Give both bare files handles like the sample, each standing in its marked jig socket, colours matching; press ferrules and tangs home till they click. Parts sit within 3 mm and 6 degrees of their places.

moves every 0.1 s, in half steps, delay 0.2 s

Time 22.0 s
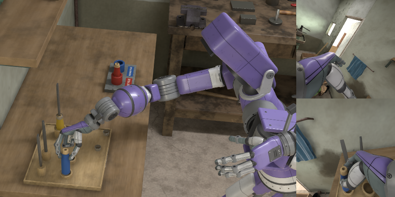C538 R444797538481571432403499525022t515527624i523563625m506564625r490541560e535774612 L563712463416538538543507590096t515512623i521394624m504394625r487393622e672745464

R521438580502516498500
R523450592500520500500
R523464594500520498500r500501499
R524470597502522498500
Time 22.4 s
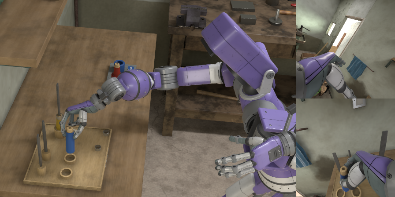C538 R448782552475571434406500535022t515527624i523563625m506563625r490541557e535769623 L563712463416538538543507590096t515512623i521394624m504394625r487393622e672745464

R524474601502522498500
R525478603502522498500
R525482603502522498500e532500560
R524486601502522498500
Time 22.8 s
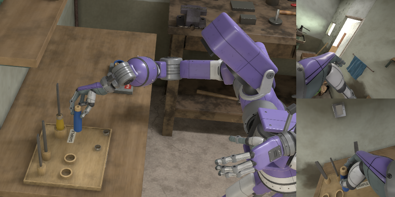C538 R453775573465572440414501550022t515527624i523563625m506563625r490542556e540768639 L563712462416538538543507590096t515512623i521394624m504394625r487393622e672745464

R522488602502522498500
R523488604502522498500
R522492600502522498500
R522492600502522498500t500516496r500501499
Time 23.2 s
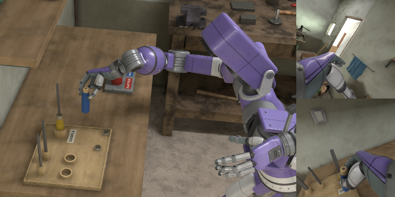C538 R458772596457573447423501564022t515527624i523563625m506563625r490542556e548768652 L563712463416538538543507590096t515512623i521394624m504394625r487393622e672745464

R522492600502522498500
R524492601502522498500
R524492601502522498500
R524492601502522498500
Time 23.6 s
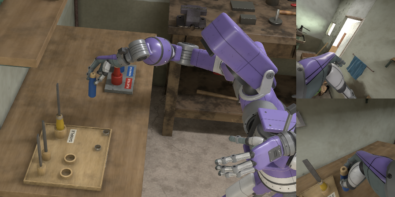C538 R462770619449574456435501576022t514526624i523563625m506563625r490543556e557765663 L563712463416538538543507590096t515512623i521394624m504394625r487393622e672745464

R526492599502522498500
R526490601502524498500
R528490599502522498500
R528490599500522498500
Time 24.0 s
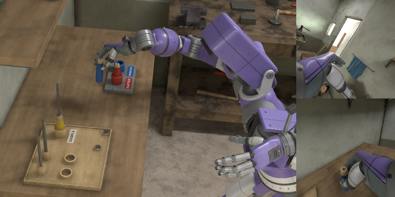C538 R468769642444575466449501586022t514526624i523563625m506563625r490543555e567761672 L563712463416538538543507590096t515512623i521394624m504394625r487393622e672745464

R526492599500522500500
R526494599502522500500
R528498599504522497500
R530502600502524498500
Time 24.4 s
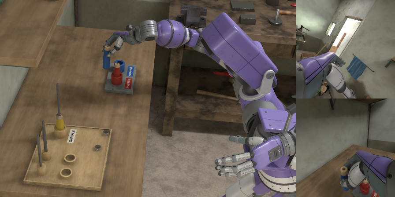C538 R474767664439576476464502593022t514526624i523563625m506563625r490543555e577757678 L563712463416538538543507590096t515512623i521394624m504394625r487393622e672745464

R530512597502522498500
R532524596502522498500
R531538590502522498500
R529548582502522500500
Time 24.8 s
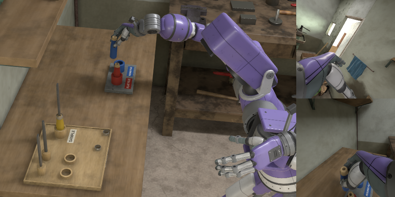C538 R480768686437577487481501598022t514526624i523563625m506563625r490543555e586753681 L563712463416538538543507590096t515512623i521394624m504394625r487393622e672745464

R525554567502520500500
R520552549502516498500
R513538528
R509526517500504500500
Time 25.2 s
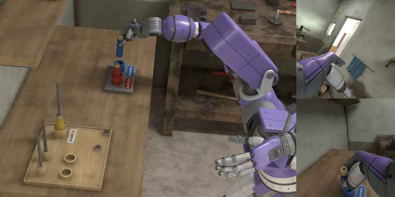C538 R486779703437578497496500600022t514527624i523563625m506563625r490543555e593750683 L563712463416538538543507590096t515512623i521394624m504394625r487393622e672745464

R505512507
hold
hold
hold
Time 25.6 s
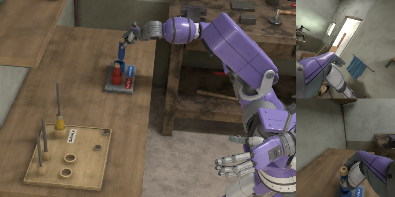C538 R488784707437578499499500600022t514527624i523563625m506563625r490543555e594750683 L563712463416538538543507590096t515512623i521394624m504394625r487393622e672745464

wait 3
R494508501500498498500
R488518500499498494500
R488522500499500494500
R490524502499500494500
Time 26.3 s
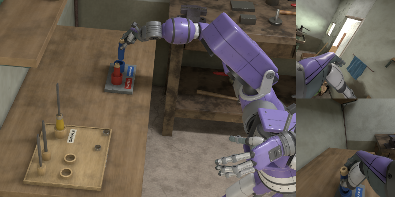C538 R487785707438578499498500600022t514527624i523563625m506563625r490543555e594751683 L563712463416538538543507590096t515512623i521394624m504394625r487393622e672745464

R496524501t502517496m500494498
R498524500
R500526500
R500530500
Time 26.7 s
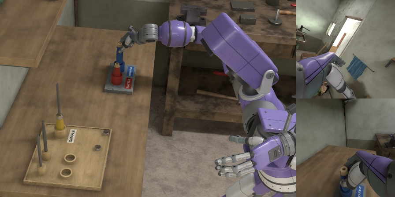C538 R485790707441581498498501600022t514527624i523563625m506564625r490543555e590754682 L563712463416538538543507590096t515512623i521394624m504394625r487393622e672745464

R500538498
R500540498
R500530500
R500520500
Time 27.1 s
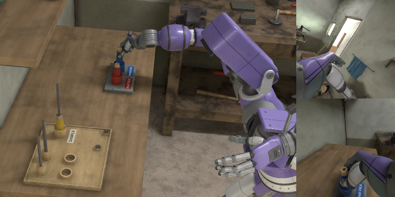C538 R485798707441581498498501600022t514527624i523563625m506564625r490543555e590756682 L563712463416538538543507590096t515512623i521394624m504394625r487393622e672745464

hold
R500504498
hold
hold
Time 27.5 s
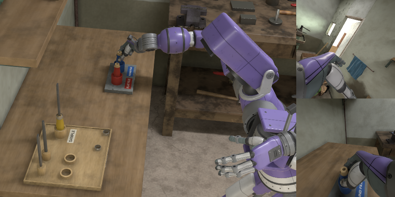C538 R485801707441581498498501600022t514527624i523563625m506564625r490543555e590757682 L563712463416538538543507590096t515512623i521394624m504394625r487393622e672745464

R500502500t502512497i500493498m500494498
R500504500t501504499i500498499m500498499
Rt500499500i500501500m500501500
Rt500499500i499501500m500502500
Rt500498500i499502500m500502500
Rt500498500i500502500m500502500
Rt500495500i500507500m500506500r500499502
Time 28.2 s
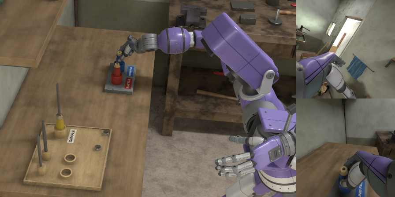C538 R485802707441581498498501600025t514525624i524565625m506566625r490543555e590757682 L563712463416538538543507590096t515512623i521394624m504394625r487393622e672745464

Rt500494500i500508500m500509500r500499505
Ri500507500m500507500r500499505
Rt501498500m500503500r500499505
R502494500r500499505
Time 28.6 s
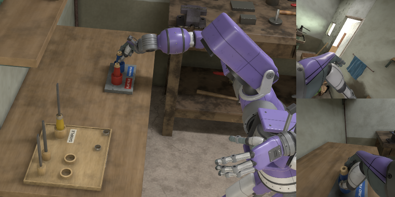C538 R485802707441581498498501600036t514521624i523571625m506572625r490542558e590757682 L563712463416538538543507590096t515512623i521394624m504394625r487393622e672745464

R506484499r500499504
R512466500r500499503
R518446501
R521428495502492498500t500502500i500499500
